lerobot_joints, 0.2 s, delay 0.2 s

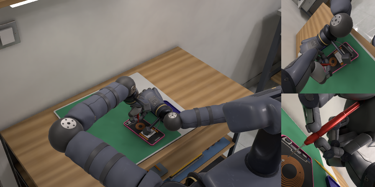R joints 68 15 -91 88 -20 -66 81, 681 36 835, 77 -5 -64, 62 31 72, 0, tips 35 65 102, 21 42 64, 5 40 64, -10 38 59, -22 38 55. L joints 103 37 -107 94 102 -54 -16, 556 110 849, 0 22 -97, -36 91 21, 0, tips 17 -36 107, 19 -57 108, 6 -46 63, -10 -43 56, -22 -42 51. Torso joints 560. Base. Camera -283 470 1796, 69 -31 -66, -39 -92 2
{"right_j1.pos": 67.5, "right_j2.pos": 15.0, "right_j3.pos": -91.2, "right_j4.pos": 87.8, "right_j5.pos": -20.5, "right_j6.pos": -65.7, "right_j7.pos": 81.2, "right_grip.pos": 0, "right_thumb_x.pos": 34.8, "right_thumb_y.pos": 65.1, "right_thumb_z.pos": 101.9, "right_index_x.pos": 20.7, "right_index_y.pos": 41.7, "right_index_z.pos": 63.9, "right_middle_x.pos": 5.4, "right_middle_y.pos": 40.0, "right_middle_z.pos": 64.2, "right_ring_x.pos": -9.9, "right_ring_y.pos": 38.0, "right_ring_z.pos": 59.0, "right_little_x.pos": -22.1, "right_little_y.pos": 37.8, "right_little_z.pos": 54.8, "left_j1.pos": 102.6, "left_j2.pos": 36.5, "left_j3.pos": -107.4, "left_j4.pos": 94.0, "left_j5.pos": 101.9, "left_j6.pos": -54.3, "left_j7.pos": -16.4, "left_grip.pos": 0, "left_thumb_x.pos": 17.3, "left_thumb_y.pos": -36.3, "left_thumb_z.pos": 106.6, "left_index_x.pos": 18.7, "left_index_y.pos": -57.2, "left_index_z.pos": 108.1, "left_middle_x.pos": 5.9, "left_middle_y.pos": -45.5, "left_middle_z.pos": 63.3, "left_ring_x.pos": -9.8, "left_ring_y.pos": -43.1, "left_ring_z.pos": 56.0, "left_little_x.pos": -21.9, "left_little_y.pos": -41.6, "left_little_z.pos": 50.7, "t1.pos": 560.2, "forward.pos": 0.0, "left.pos": 0.0, "turn_left.pos": 0.0}

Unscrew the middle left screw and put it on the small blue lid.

{"right_j1.pos": 67.5, "right_j2.pos": 15.0, "right_j3.pos": -91.2, "right_j4.pos": 87.8, "right_j5.pos": -20.5, "right_j6.pos": -65.7, "right_j7.pos": 81.2, "right_grip.pos": 0, "right_thumb_x.pos": 34.3, "right_thumb_y.pos": 65.5, "right_thumb_z.pos": 101.7, "right_index_x.pos": 20.6, "right_index_y.pos": 41.7, "right_index_z.pos": 64.5, "right_middle_x.pos": 5.4, "right_middle_y.pos": 39.7, "right_middle_z.pos": 64.3, "right_ring_x.pos": -9.9, "right_ring_y.pos": 38.0, "right_ring_z.pos": 58.9, "right_little_x.pos": -21.8, "right_little_y.pos": 37.4, "right_little_z.pos": 55.0, "left_j1.pos": 96.0, "left_j2.pos": 33.0, "left_j3.pos": -99.4, "left_j4.pos": 82.9, "left_j5.pos": 115.8, "left_j6.pos": -68.0, "left_j7.pos": -63.2, "left_grip.pos": 0, "left_thumb_x.pos": 17.8, "left_thumb_y.pos": -43.7, "left_thumb_z.pos": 102.6, "left_index_x.pos": 19.7, "left_index_y.pos": -51.8, "left_index_z.pos": 105.6, "left_middle_x.pos": 6.0, "left_middle_y.pos": -45.3, "left_middle_z.pos": 63.1, "left_ring_x.pos": -10.0, "left_ring_y.pos": -42.5, "left_ring_z.pos": 55.7, "left_little_x.pos": -21.6, "left_little_y.pos": -41.7, "left_little_z.pos": 50.6, "t1.pos": 560.5, "forward.pos": 0.0, "left.pos": 0.0, "turn_left.pos": 0.0}
